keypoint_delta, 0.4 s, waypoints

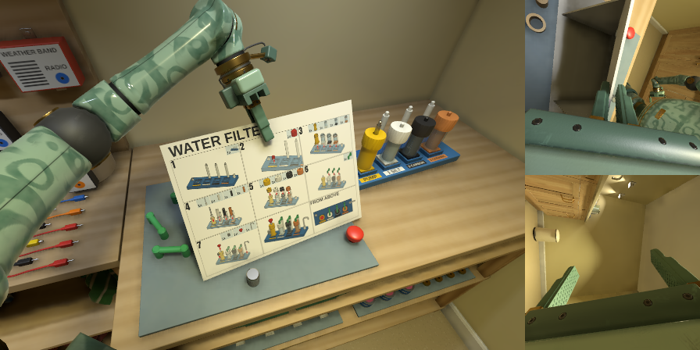R 113 679 -376, -77 -29 -57, 45 -88 -16, 110. L 6 310 426, 42 85 -32, 35 -48 -81, 11. Base. Camera 1424, 0 71 71, 100 0 0

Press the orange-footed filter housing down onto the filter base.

R500500500 L498497500508489482491511521 B500500500
